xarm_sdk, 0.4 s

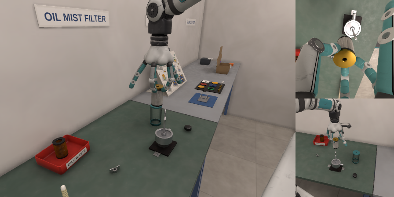R 564 59 269, 0 0 -100, -87 49 0, 38, tips 0 -26 146, 100 -33 140, 16 22 145, -16 22 146, -93 -30 144. Base. Camera 152 486 483, 67 -62 -40, -67 -74 1
arm.set_servo_cartesian([564.3, 58.7, 269.1, -179.9, 0.4, -119.3])
arm.set_gripper_position(202)
arm.move_thumb(0.0, -26.2, 145.5)
arm.move_index(100.1, -32.9, 139.8)
arm.move_middle(15.8, 21.9, 145.5)
arm.move_ring(-15.8, 22.0, 145.9)
arm.move_little(-92.7, -29.9, 144.2)
base.move(0.0, 0.0, 0.0)

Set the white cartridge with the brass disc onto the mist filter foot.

arm.set_servo_cartesian([536.0, 39.8, 238.2, -180.2, 0.0, -120.9])
arm.set_gripper_position(123)
arm.move_thumb(0.0, -13.1, 139.0)
arm.move_index(99.2, -32.3, 140.8)
arm.move_middle(9.0, 12.2, 140.0)
arm.move_ring(-8.8, 11.4, 140.3)
arm.move_little(-92.5, -29.9, 144.3)
base.move(-0.1, -0.2, 0.0)
